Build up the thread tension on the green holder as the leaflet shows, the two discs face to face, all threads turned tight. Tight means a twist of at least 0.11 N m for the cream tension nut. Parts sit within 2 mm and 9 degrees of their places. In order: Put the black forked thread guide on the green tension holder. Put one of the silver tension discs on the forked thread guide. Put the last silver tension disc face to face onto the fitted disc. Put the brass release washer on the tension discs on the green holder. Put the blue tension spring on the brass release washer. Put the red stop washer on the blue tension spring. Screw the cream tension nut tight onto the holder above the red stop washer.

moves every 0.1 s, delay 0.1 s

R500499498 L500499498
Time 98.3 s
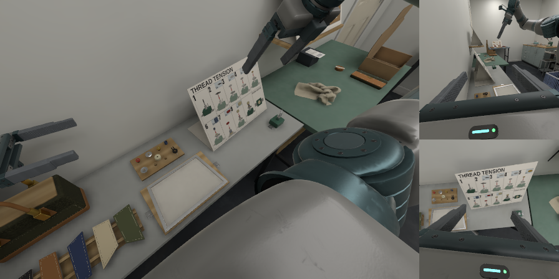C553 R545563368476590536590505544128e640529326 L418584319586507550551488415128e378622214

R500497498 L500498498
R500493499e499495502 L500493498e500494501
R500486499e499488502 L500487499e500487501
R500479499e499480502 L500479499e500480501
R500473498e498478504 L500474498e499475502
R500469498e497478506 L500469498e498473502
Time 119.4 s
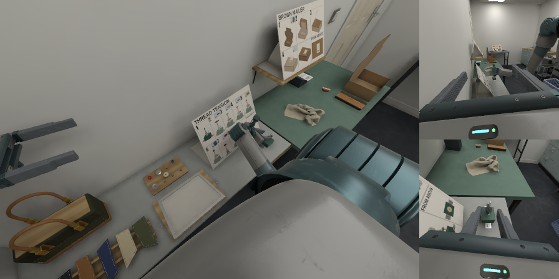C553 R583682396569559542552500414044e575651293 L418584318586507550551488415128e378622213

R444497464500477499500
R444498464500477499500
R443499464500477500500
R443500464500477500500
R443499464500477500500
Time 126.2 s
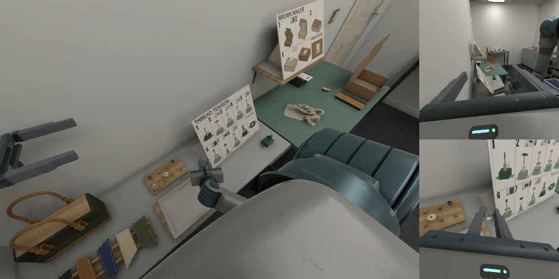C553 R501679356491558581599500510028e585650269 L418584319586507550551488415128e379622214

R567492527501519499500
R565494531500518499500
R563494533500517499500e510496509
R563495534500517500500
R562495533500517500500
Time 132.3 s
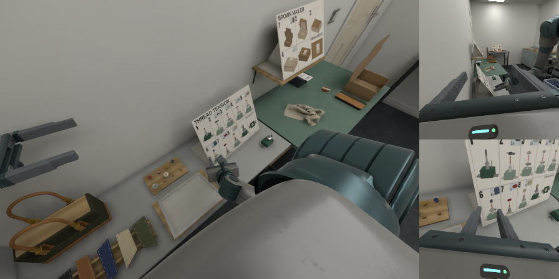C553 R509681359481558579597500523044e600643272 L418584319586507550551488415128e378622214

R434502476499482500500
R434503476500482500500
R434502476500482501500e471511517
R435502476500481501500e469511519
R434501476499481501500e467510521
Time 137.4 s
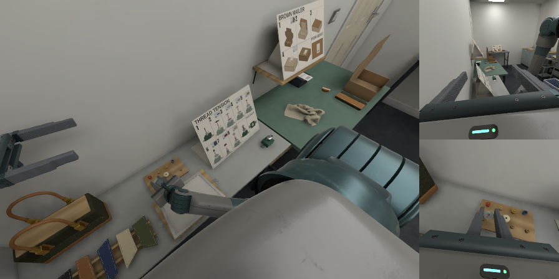C553 R441690335441559555568500573028e566654286 L418584318586507550551488415128e379622214

R566487523501521500500
R569486523501522500500e525495471
R570486523501522500500e523495471
R570486523501523500500e520495473
R570486524501523500500e518494477
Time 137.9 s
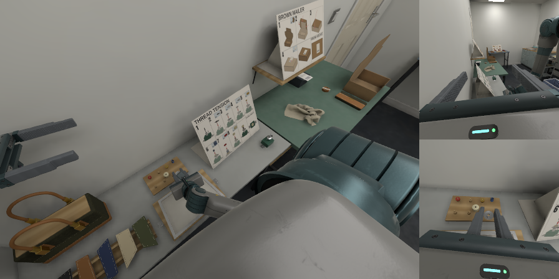C553 R469685344459559570587501550028e578652275 L418584318586507550551488415128e379622214

R570487524500523499500e516494481
R569488525500522499500e514494484
R569489526500522499500
R568490528501521500500
R568491529501521500500
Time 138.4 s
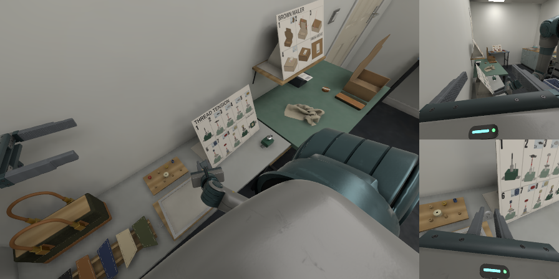C553 R499679355484559579598500519028e586649267 L418584319586507550551488415128e378622214

R567492530501520499500
R566493531500520499500
R565493532500520499500
R564494533500519500500e504499509
R564494533500519500500
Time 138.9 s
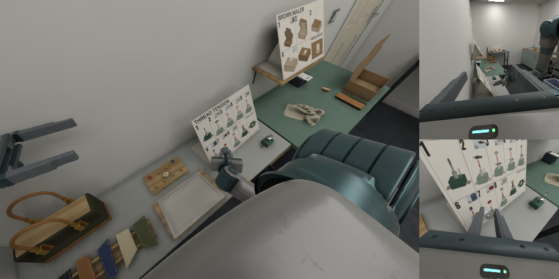C553 R528676369509559580599500489028e592647268 L418584319586507550551488415128e378622214

R564495533500519500500
R563494533501519500500
R563495533501518499500
R563494533500518499500
R563495532500518500500e500499524
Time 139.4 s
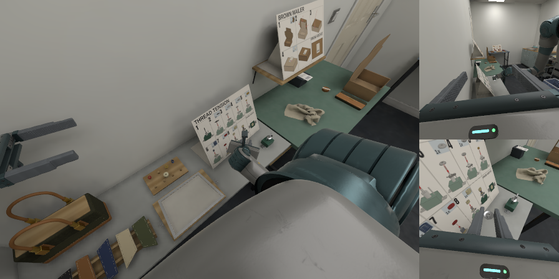C553 R556674384531558575592500461028e595646274 L418584319586507550551488415128e378622214

R562495532500518500500e498499525
R561495531500518500500e497499526
R557497529500517500500
R549504524500513500500
R538511519500509500500
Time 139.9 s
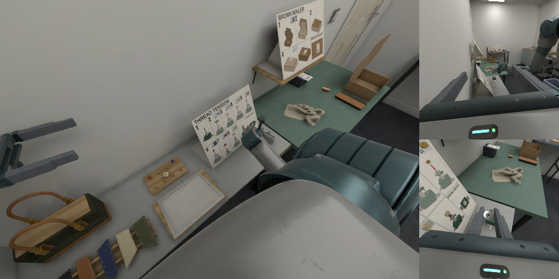C553 R583673398550559563578500438028e596645285 L418584318586507550551488415128e378622214

R525515511
R514513506501502500500
R506508502
hold
hold
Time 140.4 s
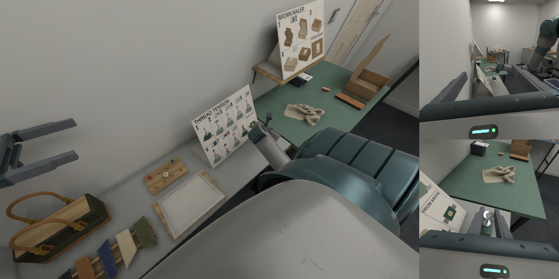C553 R594678404555559559573500432028e596644288 L418584318586507550551488415128e378622213

hold
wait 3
R499498498
hold
hold
hold
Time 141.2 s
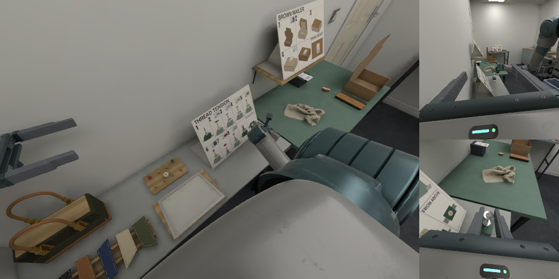C553 R594678404555559559573500432028e596644288 L418584318586507550551488415128e378622214

R501502499
R501505499
R501507499
R501506499
R501505499
R500504499
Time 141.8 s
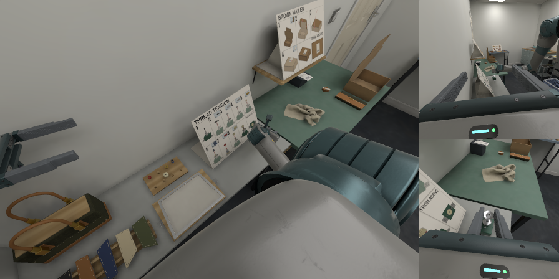C553 R594680404555559559573500432028e596644288 L418584318586507550551488415128e378622214

hold
R500501499
hold
hold
hold
R500504499
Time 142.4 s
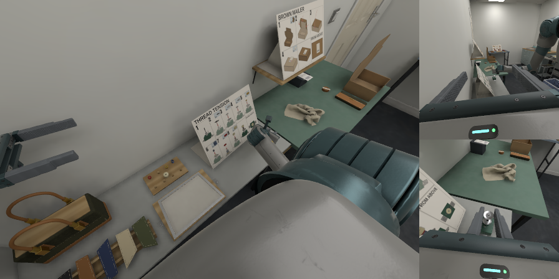C553 R594682404555559559573500432028e596644288 L418584318586507550551488415128e378622214

R500510499
R500515499
R500517499
R500514498
R500510499
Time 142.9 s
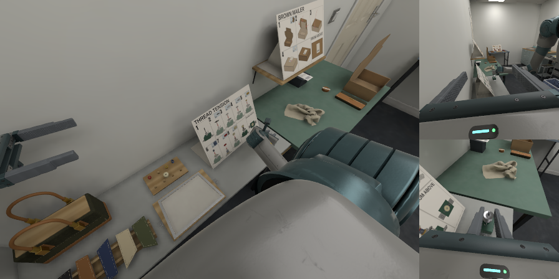C553 R594686404555558559573500432028e595645287 L418584318586507550551488415128e378622214

hold
R501501499500500500513
hold
hold
R500499499
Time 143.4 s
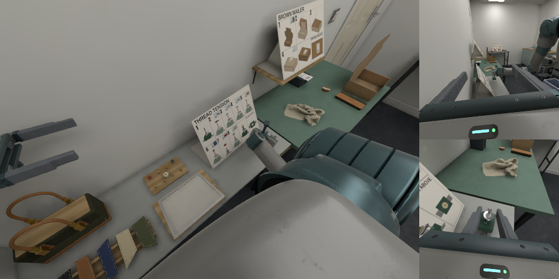C553 R594689403555558559573500432041e594645287 L418584318586507550551488415128e378622214

R499498499
R497493496
R493486491500500500493
R484477484500499500500e496503491
R475471477500497500500
R462474472500493500500
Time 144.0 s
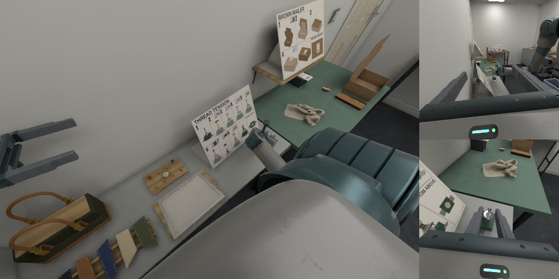C553 R591685401555559560573500432034e594645285 L418584318586507550551488415128e378622213

R451482469500488499500
R444489468500485499500
R441492468500483500500
R441493467500483500500e497502477
R440494467500482500500e495502478
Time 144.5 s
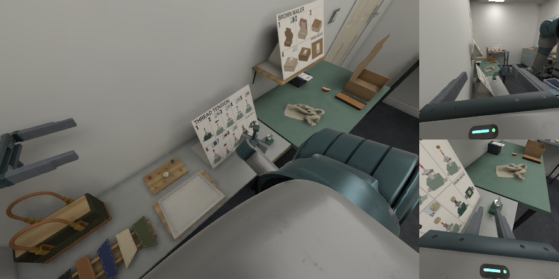C553 R570677388544558568584500446034e594646276 L418584318586507550551488415128e378622214

R440494467500482500500
R439494468500482500500
R440494468500483500500
R440493468500482501500
R440494468500482501500
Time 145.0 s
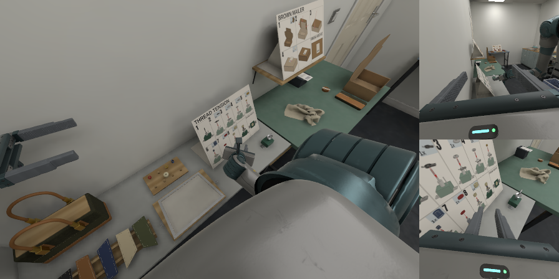C553 R544675374525558577595499470034e592647268 L418584319586507550551488415128e378622214

R439494468500482501500
R437496471500481500500
R435498475500481500500e485506501
R433501480500480500500e484507507
R432504485500479501500e483507513
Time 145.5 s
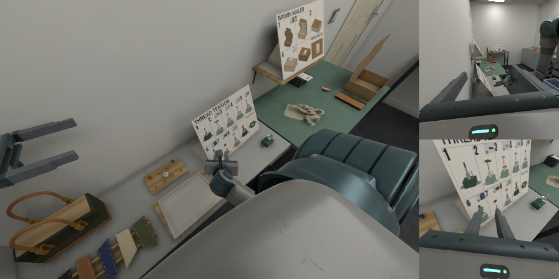C553 R516673361502558581600499497034e587649266 L418584319586507550551488415128e378622214

R431506491500478501500
R431509495500478501500
R431511500500478501500
R431512503500478501500
R432513506500478500500
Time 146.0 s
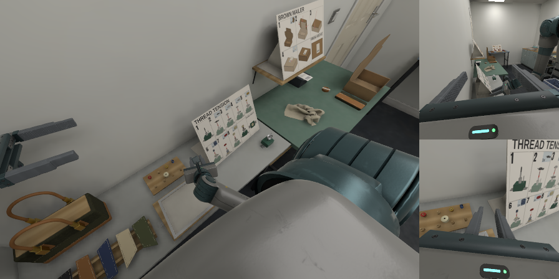C553 R485676357477558578596500529034e579652274 L418584319586507550551488415128e378622214

R433515507499478500500
R438520507499480500500e475501539
R444524506499484501500e474500531
R456527504499489501500e476501519
R467527503499493501500
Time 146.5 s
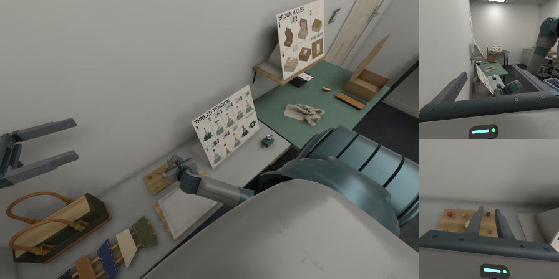C553 R456684360455558568583499556034e568653291 L418584318586507550551488415128e379622213

R480523502
R489517501
R496509500
R499504500
hold
